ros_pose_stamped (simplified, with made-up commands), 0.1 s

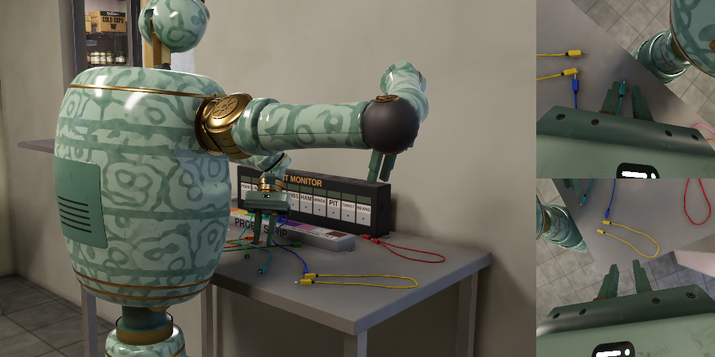R 370 -362 1086, 6 28 -96, 98 -21 -1, 25. L 297 -81 901, -44 -24 -86, -48 88 0, 23. Base. Camera -727 -1080 1311, 71 68 -18, 69 -72 0
right_pose: {position: {x: 0.3705, y: -0.3619, z: 1.0857}, orientation: {x: -0.771, y: -0.620, z: -0.113, w: 0.094}}
right_gripper: {position: 0.0255}
left_pose: {position: {x: 0.2972, y: -0.0812, z: 0.9010}, orientation: {x: 0.237, y: -0.936, z: 0.064, w: 0.253}}
left_gripper: {position: 0.0229}
base: {forward: 0.0000, left: 0.0000, turn_left: 0.000}

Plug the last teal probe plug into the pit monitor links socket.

right_pose: {position: {x: 0.3705, y: -0.3621, z: 1.0857}, orientation: {x: -0.771, y: -0.620, z: -0.113, w: 0.094}}
left_pose: {position: {x: 0.2977, y: -0.0814, z: 0.8814}, orientation: {x: 0.238, y: -0.936, z: 0.065, w: 0.251}}
